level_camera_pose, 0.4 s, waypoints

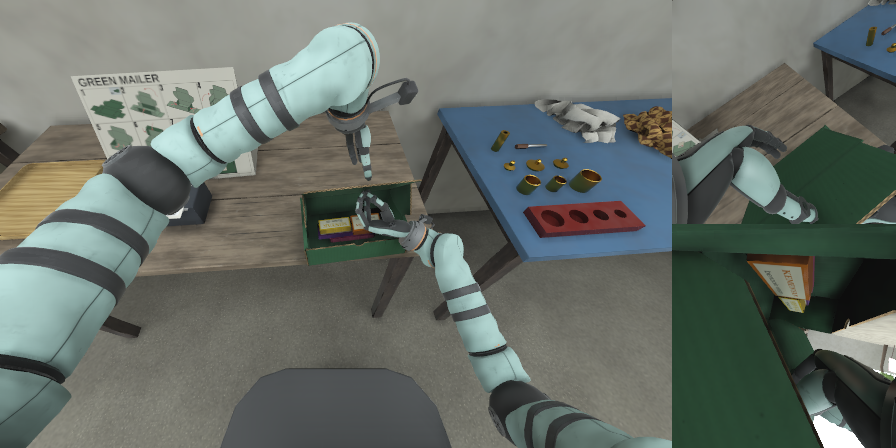R 65 386 354, -44 -70 57, -89 43 -15, 0, tips 10 40 101, 17 36 103, 4 42 105. L 52 321 370, 25 92 -29, 14 -33 -93, 70, tips 12 2 105, 18 -80 105, 3 -80 105. Base. Head 0 46. Camera 1343, 0 81 58, 100 0 0
R516596338456430557411543485000t500500500i500500500m500500500 L513580343525592471514467407070t500500500i500500500m500500500 B500500500 E500500

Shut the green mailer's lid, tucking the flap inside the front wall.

Rt507531480i499482489m501488492 L514584338525592471514467407070
